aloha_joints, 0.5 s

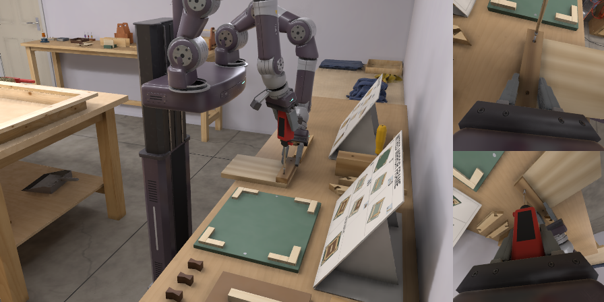R joints -8 17 28 127 -67 -20 15, 359 -78 218, 21 34 -91, -87 50 -1, 46. L joints -5 52 49 82 99 41 -5, 355 18 41, 1 -66 -75, -100 -1 0, 39. Torso joints 885. Base. Camera 624 -1317 659, -33 86 -39, 93 36 0
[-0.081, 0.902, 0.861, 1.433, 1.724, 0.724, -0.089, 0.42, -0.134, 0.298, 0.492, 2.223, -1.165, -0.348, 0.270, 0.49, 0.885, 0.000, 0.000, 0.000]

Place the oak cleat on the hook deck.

[-0.082, 0.909, 0.863, 1.425, 1.728, 0.724, -0.095, 0.00, -0.135, 0.308, 0.563, 2.170, -1.095, -0.358, 0.198, 0.38, 0.885, 0.000, 0.000, 0.000]
